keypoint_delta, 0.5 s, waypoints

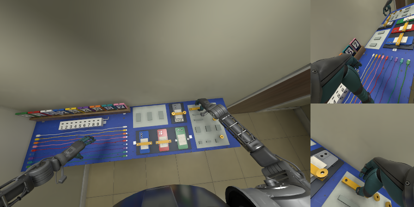R 350 798 282, -1 100 -1, -12 1 99, 31, tips 15 24 124, 24 69 126, 6 70 125, -10 41 66. L -423 708 -27, 0 100 0, -44 0 -90, 96, tips 15 12 123, 21 -106 124, 4 -106 125, -13 -107 122. Base. Head -9 69. Camera 864, 0 93 36, 100 0 0

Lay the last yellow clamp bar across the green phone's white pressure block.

R504549504502501508504500499i500500500m500500499r500500500 L500500500 B500500500 E499500
